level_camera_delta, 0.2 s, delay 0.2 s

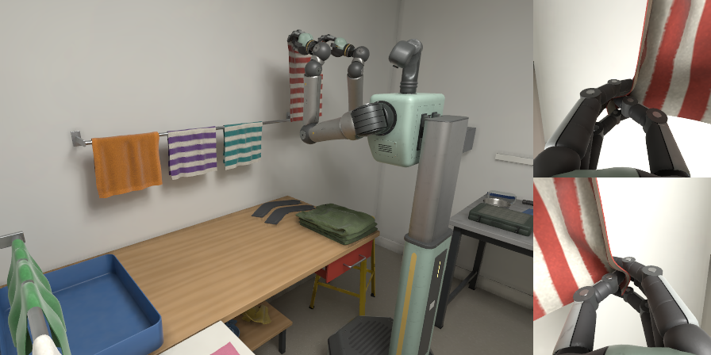R 278 -174 1788, -76 -30 57, 24 -95 -18, 0, tips 0 -5 145, 23 -8 142, 0 8 149, -23 -12 139. L 126 -174 1654, -46 -31 83, -15 95 27, 0, tips 0 -3 141, 23 7 142, 0 -13 151, -23 11 139. Base. Camera 1550, 0 30 95, 100 -1 0

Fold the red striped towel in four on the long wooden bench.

R500465501500500500500t500526482i500494496m500476489r500499499 L499465500500500500501t500482487i500506497m500528487r500500500 B500500500
